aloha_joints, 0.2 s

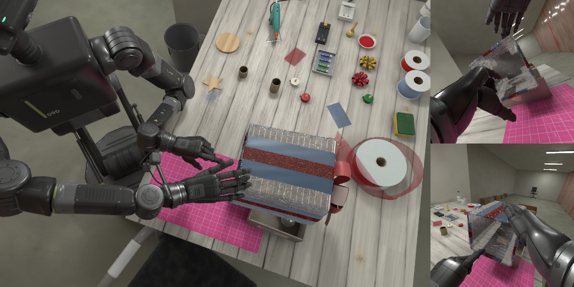R joints 108 -14 -117 59 -163 -21 -49, 458 328 294, -31 60 -74, 52 76 40, 17, tips 56 104 75, 27 144 97, 0 128 120, -15 135 107, -40 121 87. L joints 2 27 -27 136 -58 -97 70, 393 328 173, 53 47 -70, -37 -61 -70, 67, tips 15 9 124, 15 -102 124, 6 -43 74, -10 -40 66, -22 -39 60. Torso joints 272. Camera 668 217 1107, -33 16 -93, 44 90 -1
[0.030, 0.472, -0.473, 2.381, -1.008, -1.687, 1.223, 0.69, 0.015, 0.009, 0.124, 0.015, -0.102, 0.124, 0.006, -0.043, 0.074, -0.010, -0.040, 0.066, -0.022, -0.039, 0.060, 1.883, -0.237, -2.048, 1.026, -2.848, -0.359, -0.861, 0.18, 0.056, 0.104, 0.075, 0.027, 0.144, 0.097, 0.000, 0.128, 0.120, -0.015, 0.135, 0.107, -0.040, 0.121, 0.087, 0.272]

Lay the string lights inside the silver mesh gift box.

[0.032, 0.471, -0.475, 2.381, -1.010, -1.688, 1.222, 0.69, 0.015, 0.009, 0.124, 0.015, -0.102, 0.124, 0.006, -0.043, 0.074, -0.010, -0.040, 0.066, -0.021, -0.039, 0.060, 1.980, -0.205, -2.062, 1.079, -2.822, -0.381, -0.803, 0.15, 0.056, 0.104, 0.075, 0.027, 0.144, 0.097, -0.001, 0.123, 0.122, -0.015, 0.135, 0.108, -0.040, 0.121, 0.088, 0.272]
